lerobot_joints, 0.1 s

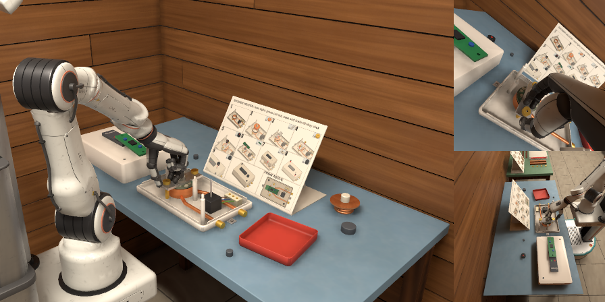R joints -33 -19 142 -48 36 54, 433 175 76, 0 0 -100, 100 -1 0, 32, tips 22 40 176, 34 93 178, 8 94 178, -14 56 89, -31 56 80. Torso joints 441. Base. Camera -384 -929 787, 64 65 -41, 72 -70 2
{"j1.pos": -32.5, "j2.pos": -19.4, "j3.pos": 142.4, "j4.pos": -48.4, "j5.pos": 35.6, "j6.pos": 53.5, "grip.pos": 24, "thumb_x.pos": 21.8, "thumb_y.pos": 40.0, "thumb_z.pos": 176.3, "index_x.pos": 33.5, "index_y.pos": 92.7, "index_z.pos": 177.6, "middle_x.pos": 8.4, "middle_y.pos": 94.0, "middle_z.pos": 177.7, "ring_x.pos": -13.6, "ring_y.pos": 56.2, "ring_z.pos": 89.0, "little_x.pos": -30.6, "little_y.pos": 56.0, "little_z.pos": 79.6, "t1.pos": 441.2, "forward.pos": 0.0, "left.pos": 0.0, "turn_left.pos": 0.0}

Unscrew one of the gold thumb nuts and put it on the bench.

{"j1.pos": -38.0, "j2.pos": -16.1, "j3.pos": 139.5, "j4.pos": -58.2, "j5.pos": 48.4, "j6.pos": 70.8, "grip.pos": 24, "thumb_x.pos": 21.9, "thumb_y.pos": 39.4, "thumb_z.pos": 176.3, "index_x.pos": 33.5, "index_y.pos": 92.0, "index_z.pos": 177.5, "middle_x.pos": 8.4, "middle_y.pos": 94.1, "middle_z.pos": 177.6, "ring_x.pos": -13.6, "ring_y.pos": 56.2, "ring_z.pos": 92.0, "little_x.pos": -30.6, "little_y.pos": 56.4, "little_z.pos": 81.1, "t1.pos": 441.2, "forward.pos": 0.0, "left.pos": 0.0, "turn_left.pos": 0.0}
